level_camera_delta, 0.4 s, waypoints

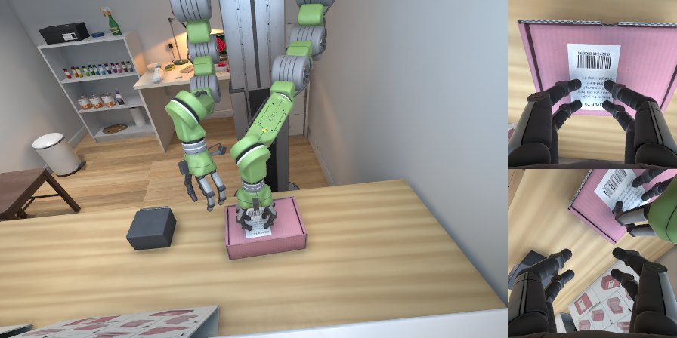R -178 492 469, 3 97 -24, 72 -18 -67, 60, tips 19 -38 146, 18 38 147, -18 38 147, -18 -38 146. L -43 585 454, -2 100 0, 99 2 11, 32, tips 18 24 147, 18 -24 146, -18 -24 146, -18 24 147. Base. Camera 683, -6 64 77, 100 9 0

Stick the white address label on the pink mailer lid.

R501499502500500500499t500500499i500500499m500501499r500499500 L499511524500500500500t500500500i500500500m500500500r500500500 B500500500
